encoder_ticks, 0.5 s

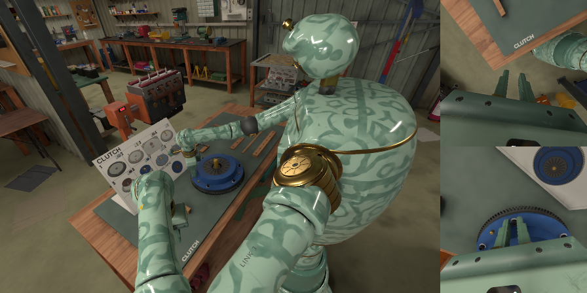R joints 57 -2 -52 55 77 -116 41, 535 -30 59, 0 0 -100, 63 -78 0, 15. L joints 64 78 -62 127 121 -113 32, 348 349 208, 0 0 -100, -79 -62 0, 21. Torso joints 418. Base. Camera 60 553 750, 38 -71 -59, -90 -43 -7
2701,2026,1457,2672,2921,733,2515,15,2777,2934,1342,3491,3429,764,2416,21,418,0,0,2048

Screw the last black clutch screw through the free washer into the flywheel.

2725,2005,1461,2600,2905,773,2465,14,2778,2931,1341,3488,3430,761,2419,21,419,0,0,2048
